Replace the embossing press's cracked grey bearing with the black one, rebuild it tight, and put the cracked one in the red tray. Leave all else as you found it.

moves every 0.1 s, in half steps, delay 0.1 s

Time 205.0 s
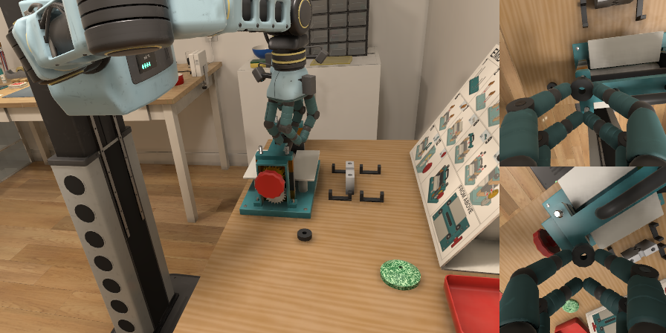C526 R512569419500600500573500568023t518482631i519520631m481507627r481492627e464502362 L516569465500600500463500407020t519517630i519481631m481494627r481507627e511520541

R496506499 L498506499i501517494
R496510499 L498512499i501517494
R496512499 L498514499i501517494m500503499
R498514499 L498516499t500490497i501516494m500502499r500497499
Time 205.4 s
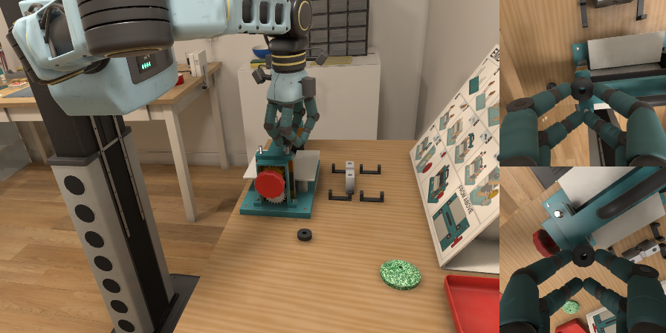C526 R512571419500600500573500568023t518482631i519520631m481507627r481492627e463503361 L516571465500600500463501407020t519517631i519481631m481494627r481507627e511521541

R497516501 L498516499t500491497i501515495r500498499
R497516501 L498516499i501515495m500501499
R497516501 L498516499i501514495r500499499
R498514499 L497514501t500492498i501514496m500501500r500499500
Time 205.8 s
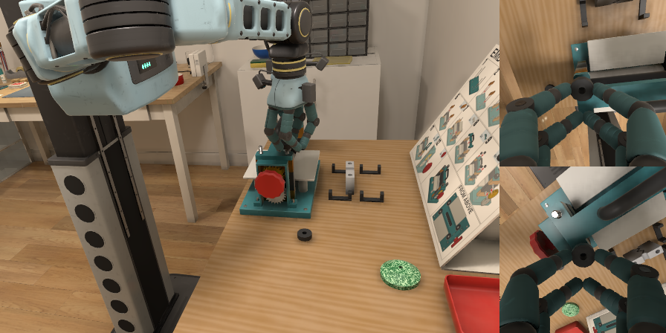C526 R512573419499600500573500568023t518482631i519520631m481507627r481492627e464504361 L516574465500600500463500407020t519517631i519481631m481494627r481507627e511522541

Li501514496
R496504499501512498500 L499504504498510499500t500491497i501516494m500502499r500498499
R492500498501534498500 L500500506498532499500i501515495r500499499
R489500496501564498500t500509497i500487495 L503500509500564500500t500493498i501513496m500500499r500501500
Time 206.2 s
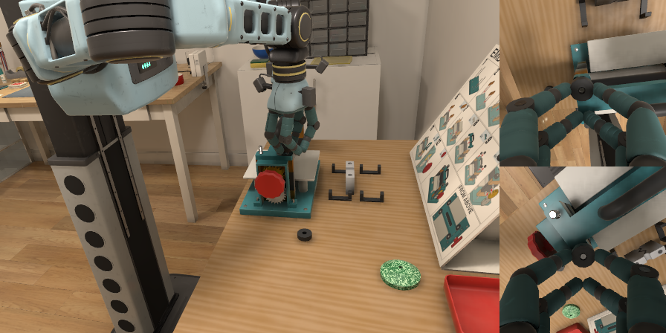C526 R512574419500600500577500564023t518481631i519520631m481507627r481493627e464504361 L516575465501600500458500409020t519517631i519481631m481494627r481507627e511523542

R483500495500596500500e493490496 L506500513500596500500i501512496m500499501
R478500495500620500500 L510500514500620500500i501512496
R477500499500634500500t500509497i500484495m500498500 L515500513500634500500i501513496
R476500503500640500500t500510496i500482494m500497499r500503499 L517500512500638500500i501513496
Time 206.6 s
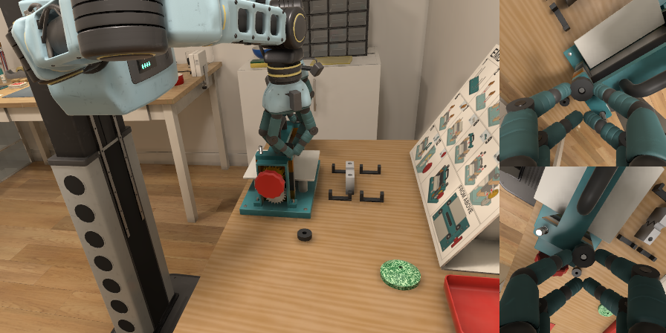C526 R509575418500600500599500511023t518482631i519521631m481507627r481493627e462503360 L518575467500600500415500448021t519517631i519480631m481493628r481509627e510522544

R477498505500642500500m500496499r500504499 L519500506500640500500i501512496
R478498510500642500500e497486501 L520500502500640500500i501512496
R479498514500642500500t500511496i500481493r500504498e502484507 L521500498501642498500t499494498i501511496m500499500r500501501e502490494
R482498517500640500500m500496498e505484510 L521500494501642498500i502511497e504490489
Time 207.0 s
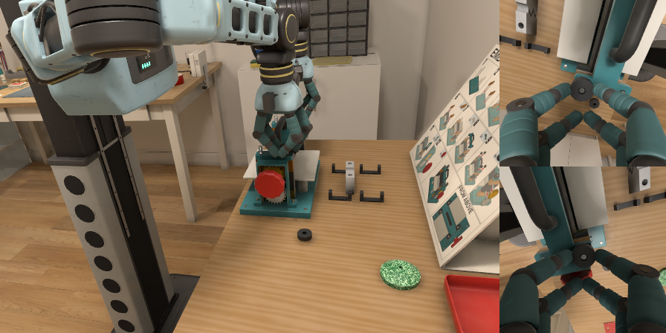C526 R506575419500600500578499438022t518482631i519521631m481506627r481493627e461501360 L521575468500600499402500522021t519518631i519481631m481492628r481509627e510521544

R485498520500642500500e507488511 L518500491501642498500i502510497e504490487
R489498522500636500500e510490514 L514500488501636498500t500493498i502511497
R493500521500628500500e510488514 L511500487500628500500t500492497i502512496m500502499r500498499
R496498518502602501500t500505498i500490497m500498499r500502499 L508500488500602500500t500496499i501506498m500501500r500499500
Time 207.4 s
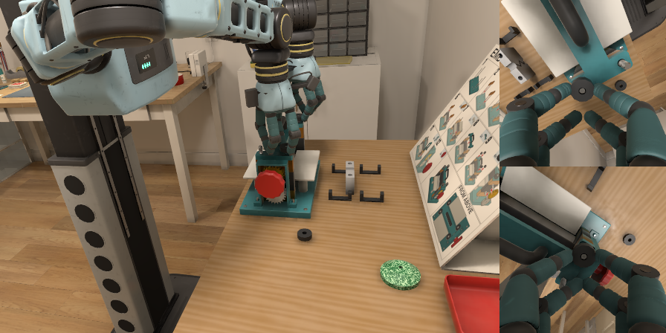C526 R504575422500600499514499401022t518482631i519521631m481506627r481493627e463499362 L524575466500600500444500583021t518518631i519481631m481492628r481509628e511520542

R496498511501564498500t500499500i500499500m500501500r500501500 L502500492500564500500t500501500i500500499m500500501r500501500
Rt500498500i500502500m500502500r500498500 Lt500503500i500498500m500497500r500503500
R497500503500510500500t500496500i500504500m500504500r500496500 Lt500504500i500496500m500495500r500505500
Rt500494500i500506500m500511502r500489502 Lt500507500i500493500m500488501r500511501
